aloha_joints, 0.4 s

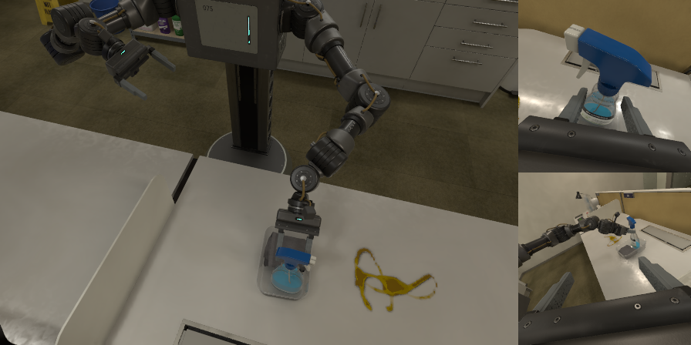R joints 74 42 -41 122 -57 8 -75, 499 -73 1161, 22 92 -33, 95 -28 -14, 110. L joints 72 43 -73 74 -34 -34 -82, 794 384 918, 82 5 -58, 6 -100 0, 58. Torso joints 680. Camera 1098 380 1694, -57 -16 -81, -27 96 0
[1.261, 0.756, -1.273, 1.293, -0.600, -0.597, -1.437, 0.53, 1.295, 0.742, -0.721, 2.126, -1.000, 0.131, -1.313, 1.00, 0.680]

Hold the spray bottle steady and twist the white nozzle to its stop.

[1.255, 0.679, -1.298, 1.118, -0.515, -0.519, -1.518, 0.53, 1.294, 0.742, -0.720, 2.127, -1.000, 0.132, -1.313, 1.00, 0.680]
